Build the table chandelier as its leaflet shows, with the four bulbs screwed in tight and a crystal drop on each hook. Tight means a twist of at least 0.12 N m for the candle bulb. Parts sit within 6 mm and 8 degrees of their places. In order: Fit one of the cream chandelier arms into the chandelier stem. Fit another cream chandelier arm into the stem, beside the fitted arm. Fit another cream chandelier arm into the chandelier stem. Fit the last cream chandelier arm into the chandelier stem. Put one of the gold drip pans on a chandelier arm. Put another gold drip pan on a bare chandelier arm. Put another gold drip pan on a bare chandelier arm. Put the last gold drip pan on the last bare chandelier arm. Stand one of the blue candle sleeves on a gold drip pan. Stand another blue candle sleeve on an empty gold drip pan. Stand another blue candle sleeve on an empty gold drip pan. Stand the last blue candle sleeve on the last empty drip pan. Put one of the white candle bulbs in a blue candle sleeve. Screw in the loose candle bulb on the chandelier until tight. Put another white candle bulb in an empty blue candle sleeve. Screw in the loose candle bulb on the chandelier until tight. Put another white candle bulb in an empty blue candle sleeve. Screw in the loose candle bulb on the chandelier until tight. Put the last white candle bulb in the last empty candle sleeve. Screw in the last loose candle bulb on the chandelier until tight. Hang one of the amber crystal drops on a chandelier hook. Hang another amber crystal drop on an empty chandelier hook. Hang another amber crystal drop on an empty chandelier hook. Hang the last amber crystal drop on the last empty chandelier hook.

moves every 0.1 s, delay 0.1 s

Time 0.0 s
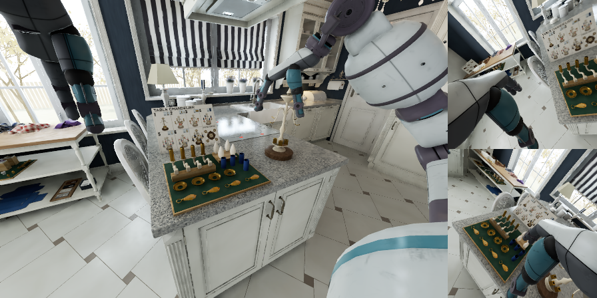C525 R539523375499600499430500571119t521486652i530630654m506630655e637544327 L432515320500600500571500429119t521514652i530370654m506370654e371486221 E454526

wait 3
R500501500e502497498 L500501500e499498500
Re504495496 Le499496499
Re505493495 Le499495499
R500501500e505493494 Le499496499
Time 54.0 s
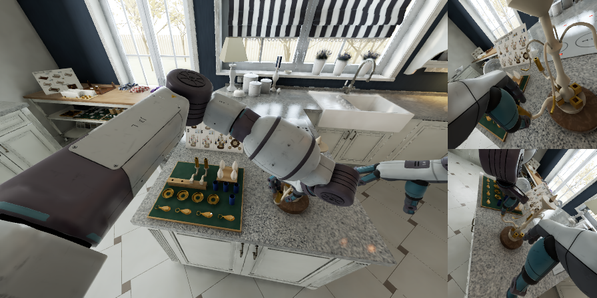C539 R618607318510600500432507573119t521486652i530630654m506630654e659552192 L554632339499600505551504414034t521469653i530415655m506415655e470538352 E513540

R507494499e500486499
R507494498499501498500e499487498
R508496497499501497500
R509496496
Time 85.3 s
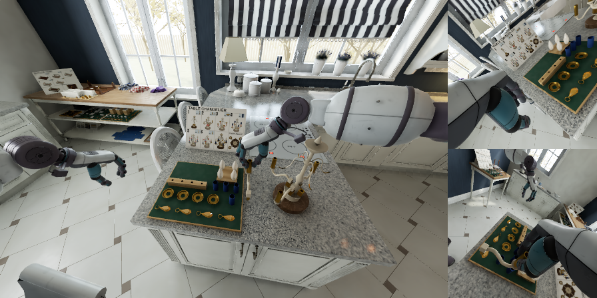C539 R529604352499600497401499517009t521544652i531573654m506575654e639531278 L379624358500600500452500413034t521469653i530415655m506415655e319562232 E513540

R560484467498509500500t504521492m501491496e539497436
R561484467497520500500e537495427
R562486468495531500500e534497420
R559489470493539500500e528499420
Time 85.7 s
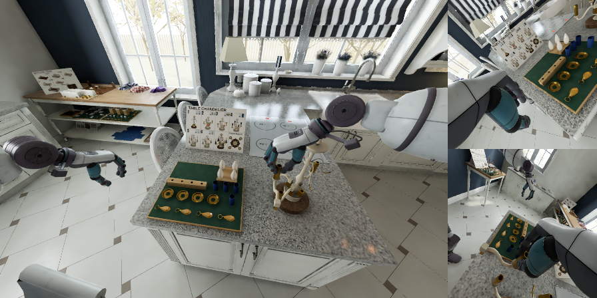C539 R553598338497600495409500542009t521544652i531573654m506575654e653530248 L379624358500600500452500413034t521469653i530415655m506415655e319562231 E513540

R556491472491542501500e521502424
R552493475490543500500
R550494477490544498500
R548496477492544496500
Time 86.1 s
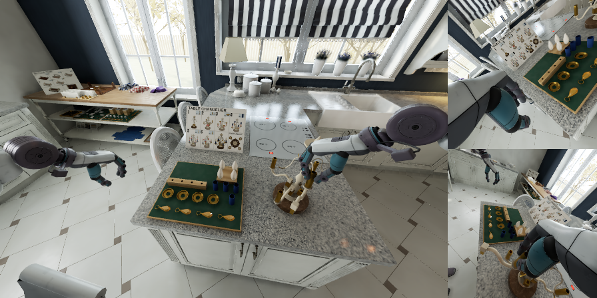C539 R572595328491599486442506581009t521544652i531573654m506575654e660532220 L379624358500600500452500413034t521469653i530415655m506415655e319562232 E513540

R548498477495544494500
R548501477498543493500
R547503479501542492500
R542507483503538492500
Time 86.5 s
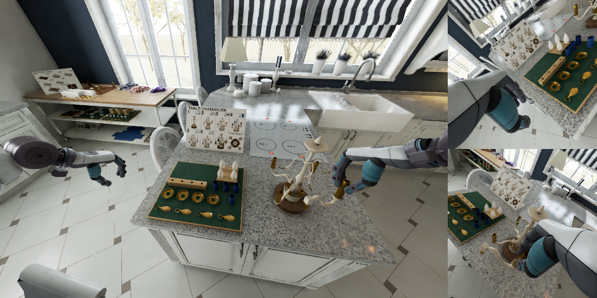C539 R591595318488598487500513599009t522544652i531573654m506575654e660540200 L379624358500600500452500413034t521469653i530415655m506415655e319562232 E513540

R536511489504533493500
R527515496504526494500
R519519501503522495500
R510524509503521496500
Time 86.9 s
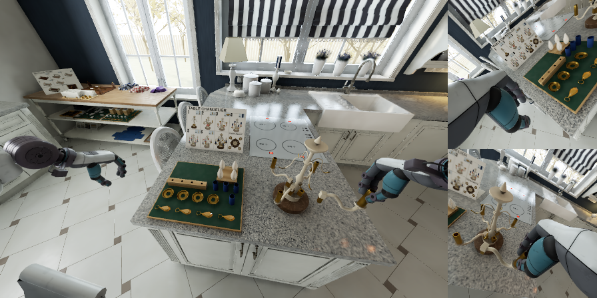C539 R605601315492600497546506588009t522544652i531573654m506575653e660544194 L379624358500600500452500413034t521469653i530415655m506415655e319562232 E513540

R502529516503522496500e503485540
R493533524502524497500e501479564
R486534528502525497500e497479580
R483531527501521498500e494485576
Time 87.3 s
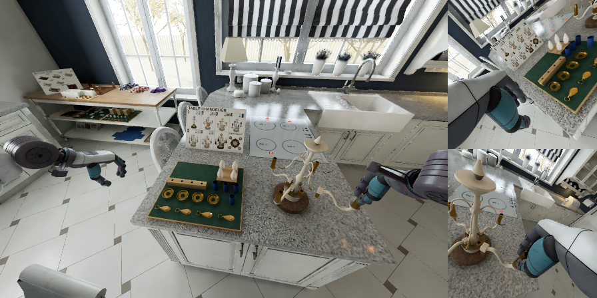C539 R604614323495600503573502568009t522544652i531573654m506575653e660537215 L379623358500600500452500413034t521469653i530415655m506415655e319562232 E513540

R485523522500514498500
R491511512500507499500
hold
hold
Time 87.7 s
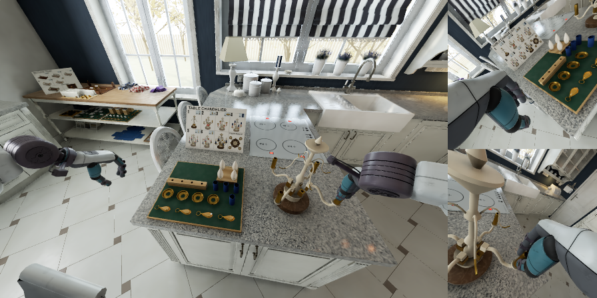C539 R601620328497600503582500558009t522544652i531573654m506575653e659535230 L379624357500600500452500413034t521469653i530415655m506415655e320562231 E513540

hold
hold
hold
R499500501
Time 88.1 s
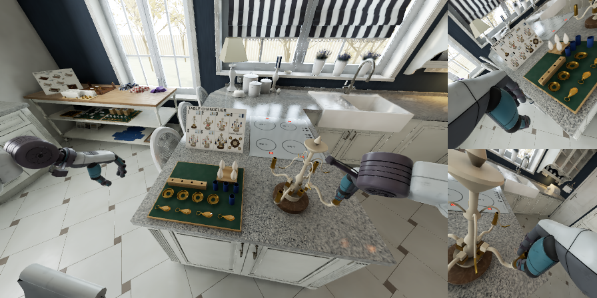C539 R601620328497600503581500558009t522544652i531573654m506575653e659535231 L379624358500600500452500413034t521469653i530415655m506415655e319562232 E513540

hold
hold
R499503501502500499500
R497507504
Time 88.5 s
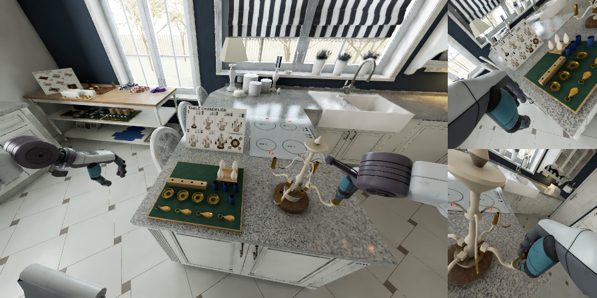C539 R600620329498600504581499558009t522544652i531573654m506575653e659535231 L379624358500600500452500413034t521469653i530415655m506415655e319562232 E513540

R495510505503499498500
R495509505503499498500
R496507503
R499503501
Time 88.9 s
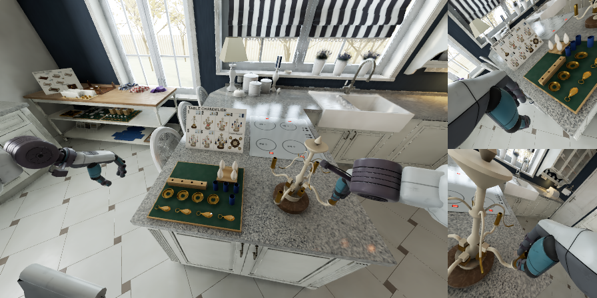C539 R599624330500600507581496559009t522544652i531573654m506575653e658537235 L379624358500600500452500413034t521469653i530415655m506415655e319562232 E513540

R500503500
R501504499t503521493i498485494m501491496
R500505500
R500505500
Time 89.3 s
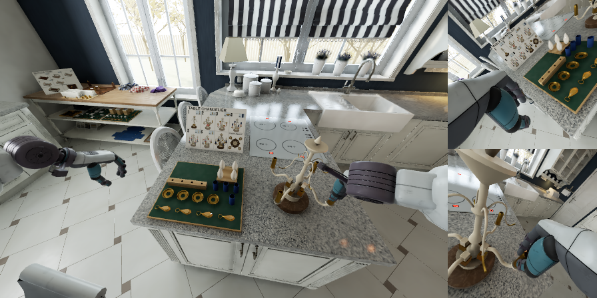C539 R599625331500600507581496559009t521544652i531573654m506575653e658537235 L379624358500600500452500413034t521469653i530415655m506415655e319562232 E513540

R500505500
R500505500
hold
R499502502
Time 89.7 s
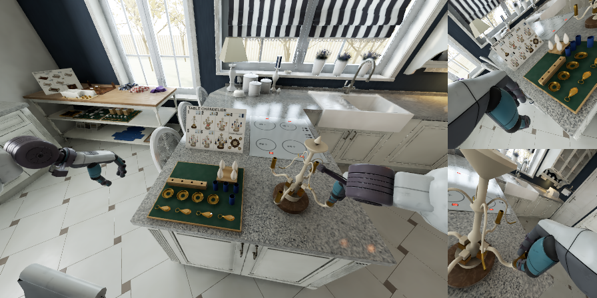C539 R599627330500600507581496559009t521544652i530572653m506575653e658538236 L379624358500600500452500413034t521469653i530415655m506415655e319562232 E513540

hold
hold
R499497502
R499493502e499494501
R499491502
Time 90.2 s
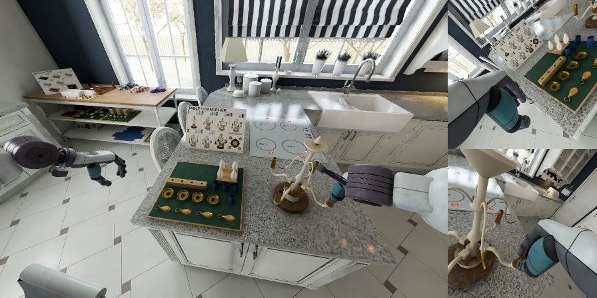C539 R599626330500600507581496559009t521544652i530572654m506575653e658537235 L379624358500600500452500413034t521469653i530415655m506415655e319562232 E513540

R499491501
R500493499
R500496499
R500498500
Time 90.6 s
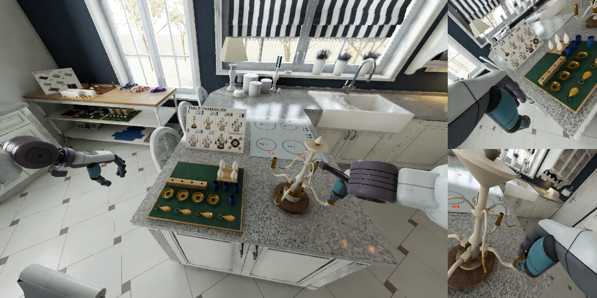C539 R599623330500600507581496559009t521544652i530572654m506575653e658536235 L379623358500600500452500413034t521469653i530415655m506415655e320562232 E513540

hold
hold
R500500500
hold
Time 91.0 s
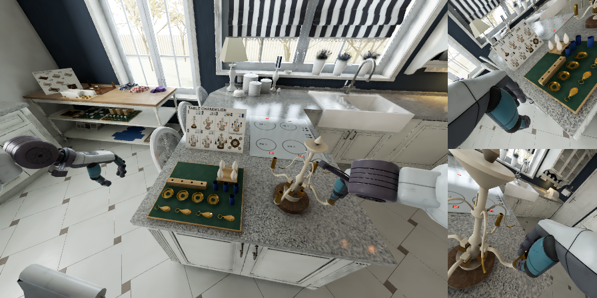C539 R599623330500600507581496559009t521544652i530572654m506575653e658536235 L379624357500600500452500413034t521469653i530415655m506415655e320562231 E513540

hold
R501500499498501501500
R501501500496502502500
R501501501
R501502501
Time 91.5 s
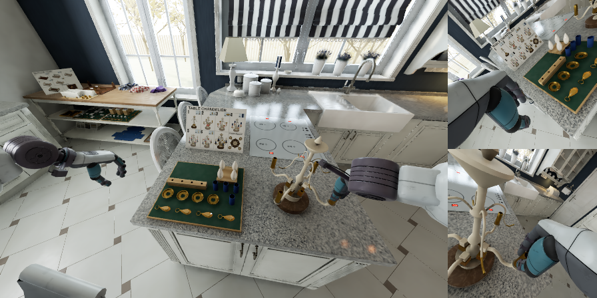C539 R599624330499600504582499557009t521544652i530572654m506575653e658535236 L379623358500600500452500413034t521469653i530415655m506415655e319562232 E513540

R500504499
R500504499
R500505500
R500505501
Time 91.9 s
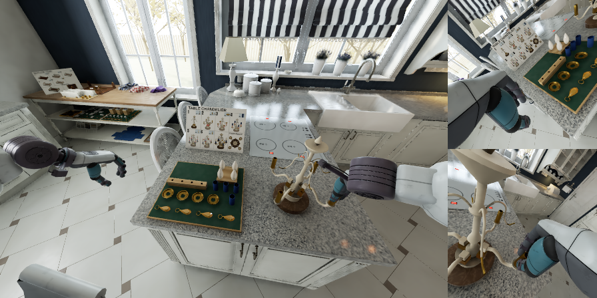C539 R599625330499600504582499557009t521544652i530572654m506575653e658536236 L379623358500600500452500413034t521469653i530415655m506415655e319562232 E513540

R500505500
R500504500t505522492i499487495
hold
hold
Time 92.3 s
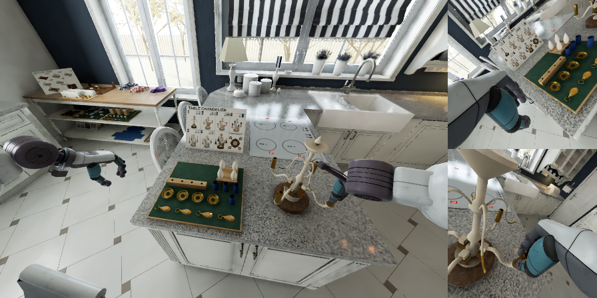C539 R599627330498600504582499557009t521544652i530572654m506575653e658537236 L379624357500600500452500413034t521469653i530415655m506415655e319562232 E513540

hold
R499502501499500500500
R498505502497500499500
R497506502496500497500
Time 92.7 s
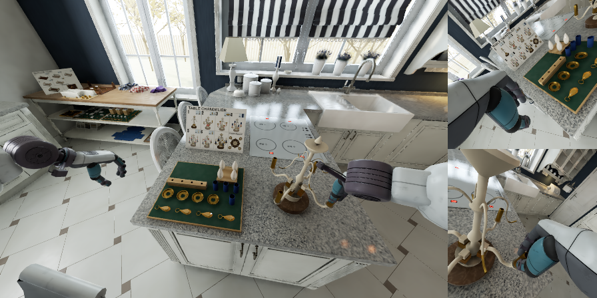C539 R599628331499600502582500557009t521544652i530572654m506575653e657537238 L379623358500600500452500413034t521469653i530415655m506415655e319562232 E513540

R498505502497500497500
R499505502498500498500
R500506501498500499500
R500507500499500499500e497498508
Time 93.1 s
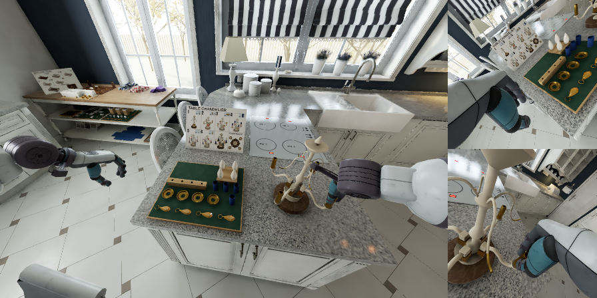C539 R598631331502600498582500558009t521544652i530572654m506575653e656537243 L379623358500600500452500413034t521469653i530415655m506415655e320562232 E513540

R500507500
R499505500
R499505501
R499505501
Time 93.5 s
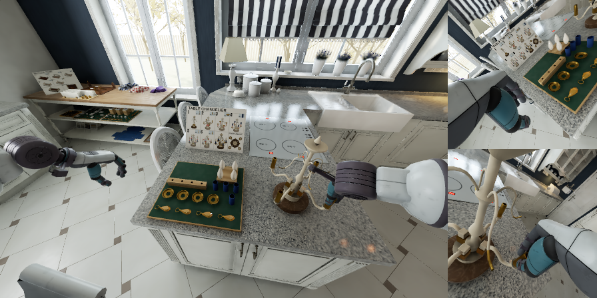C539 R599632331502600498582499557009t521544652i530572653m506575653e656537244 L379624358500600500452500413034t521469653i530415655m506415655e319562232 E513540

R499504501501500501500
hold
hold
Rt503517494i499490496m500493497
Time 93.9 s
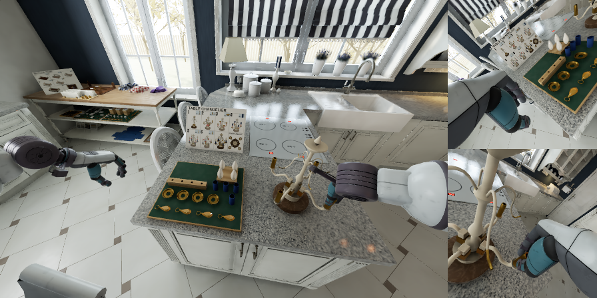C539 R599632331502600499582499557009t521544652i530572653m506575653e656537243 L379624358500600500452500413034t521469653i530415655m506415655e319562232 E513540

Rt501506498i500497499m500497499
Rt500499500i500501500m500501500
hold
Rt500499500i500501500m501500500
R500501500t500499500i500502500m501500500
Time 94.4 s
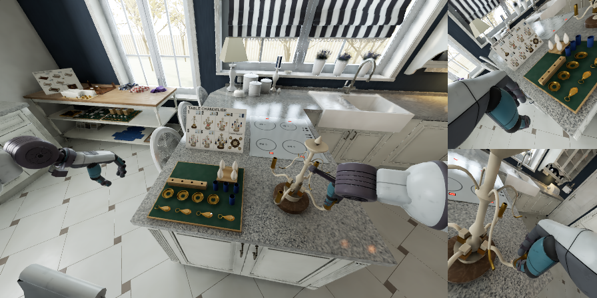C539 R598633331502600499582499557012t521542653i530573653m506578654e656537243 L379624357500600500452500413034t521469653i530415655m506415655e319562232 E513540

Rt500497500i500504500m500502500
Rt500491500i500508501m500507500
Rt500489500i500509501m499510500
Rt500492500i500507501m500507500
